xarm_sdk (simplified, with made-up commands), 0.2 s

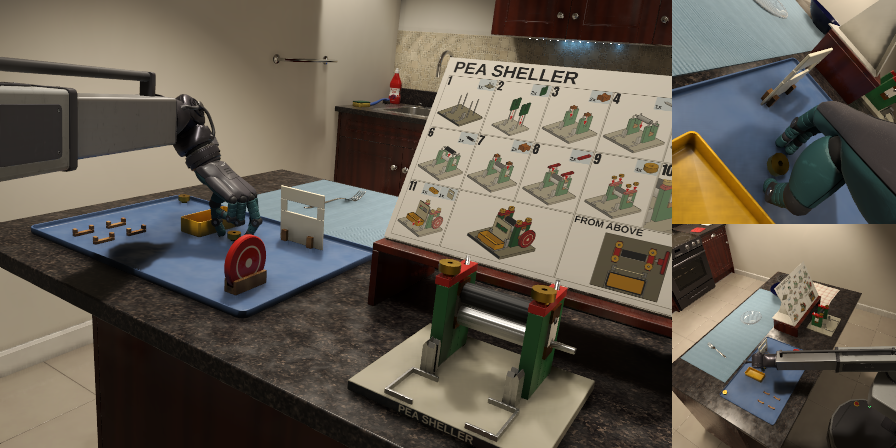R 717 370 19, 0 2 -100, 46 -89 -2, 40, tips 15 20 122, 24 75 123, 6 75 123, -8 32 78, -18 32 70. Base. Camera 88 -548 381, 67 69 -29, 73 -68 7
arm.set_servo_cartesian([716.9, 369.9, 19.4, -179.0, -0.4, 27.6])
arm.set_gripper_position(363)
arm.move_thumb(14.9, 20.1, 121.7)
arm.move_index(23.7, 74.7, 122.8)
arm.move_middle(6.5, 75.2, 122.9)
arm.move_ring(-8.5, 31.5, 78.3)
arm.move_little(-18.3, 32.1, 70.1)
base.move(0.0, 0.0, 0.0)

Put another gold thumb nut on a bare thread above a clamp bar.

arm.set_servo_cartesian([716.9, 369.8, 19.5, -179.0, -0.4, 27.6])
arm.set_gripper_position(265)
arm.move_thumb(14.9, 27.1, 121.7)
arm.move_index(23.7, 68.7, 122.8)
arm.move_middle(6.5, 68.1, 122.9)
arm.move_ring(-9.2, 30.9, 77.7)
arm.move_little(-18.0, 32.1, 71.1)
